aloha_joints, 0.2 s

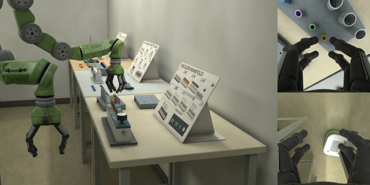R joints 43 -23 70 51 139 121 -100, 367 -461 934, 0 0 -100, -96 -27 0, 68, tips 18 -42 146, 18 42 146, -18 42 146, -18 -42 147. L joints 28 13 33 54 138 123 81, 514 424 928, 0 0 -100, -88 47 0, 23, tips 19 19 147, 18 -19 147, -18 -19 147, -18 19 147. Torso joints 838. Base. Camera 680 -1531 1384, -2 97 -23, 100 2 0
[0.485, 0.219, 0.568, 0.943, 2.401, 2.149, 1.420, 0.18, 0.019, 0.019, 0.147, 0.018, -0.019, 0.147, -0.018, -0.019, 0.147, -0.018, 0.019, 0.147, 0.745, -0.409, 1.228, 0.885, 2.418, 2.105, -1.738, 0.54, 0.018, -0.042, 0.146, 0.018, 0.042, 0.146, -0.018, 0.042, 0.146, -0.018, -0.042, 0.147, 0.838, 0.000, 0.000, 0.000]

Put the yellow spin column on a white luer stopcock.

[0.485, 0.234, 0.528, 0.934, 2.432, 2.095, 1.450, 0.18, 0.019, 0.019, 0.147, 0.018, -0.020, 0.147, -0.018, -0.019, 0.147, -0.018, 0.019, 0.147, 0.745, -0.408, 1.228, 0.885, 2.418, 2.106, -1.738, 0.54, 0.018, -0.042, 0.146, 0.018, 0.042, 0.146, -0.018, 0.042, 0.146, -0.018, -0.042, 0.147, 0.838, 0.000, 0.000, 0.000]
